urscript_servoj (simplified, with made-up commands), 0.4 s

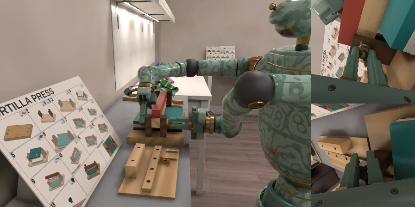R joints 101 37 -88 76 -86 67 -148, 651 -119 87, 20 61 -77, -23 -73 -64, 14. L joints 109 -5 -129 109 35 -117 -98, 543 -85 87, 95 -31 1, -1 -6 -100, 15. Torso joints 229. Base. Camera 743 675 397, -17 -94 -29, -98 18 -1
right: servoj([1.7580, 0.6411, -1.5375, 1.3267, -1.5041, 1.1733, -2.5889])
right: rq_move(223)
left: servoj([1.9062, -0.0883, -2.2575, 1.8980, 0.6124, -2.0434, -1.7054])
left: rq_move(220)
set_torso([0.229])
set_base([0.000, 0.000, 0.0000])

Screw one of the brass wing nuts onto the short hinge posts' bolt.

right: servoj([1.7627, 0.6419, -1.5378, 1.3297, -1.5065, 1.1745, -2.5832])
right: rq_move(254)
left: servoj([1.9332, -0.1044, -2.2759, 1.9009, 0.6344, -2.0417, -1.7255])
left: rq_move(255)
set_torso([0.227])
set_base([0.000, 0.000, -0.0001])
